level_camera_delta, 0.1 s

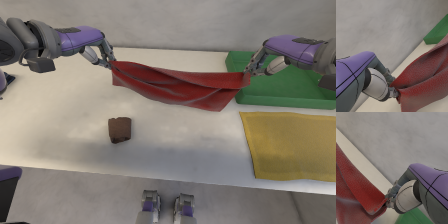R 241 232 284, -11 94 32, -32 -34 88, 0, tips 15 41 124, 22 54 127, 6 43 121, -13 47 122. L -175 231 322, 17 94 30, -48 34 -81, 0, tips 13 -38 125, 22 -52 126, 6 -50 125, -13 -47 122. Base. Head 5 58. Camera 482, 0 85 53, 100 0 0

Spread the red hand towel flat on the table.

R500501500500500500500t506537477i496471485m499497497r500500500 L500501500500500500500t508456475i496528485m499512493r500499500 B500500500
